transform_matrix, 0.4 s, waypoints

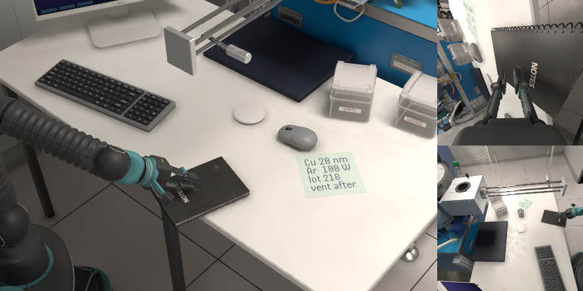R -20 -518 50, 33 -70 -63, -27 57 -78, 13. Camera -1168 -595 1218, 74 0 -68, -4 -100 -4
matrix: -0.903 -0.270 0.334 -0.020 -0.429 0.571 -0.700 -0.518 -0.002 -0.776 -0.631 0.050; gripper: 0.013

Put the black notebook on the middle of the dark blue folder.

matrix: -0.898 -0.167 0.408 -0.056 -0.441 0.340 -0.831 -0.446 0.000 -0.925 -0.379 0.049; gripper: 0.039
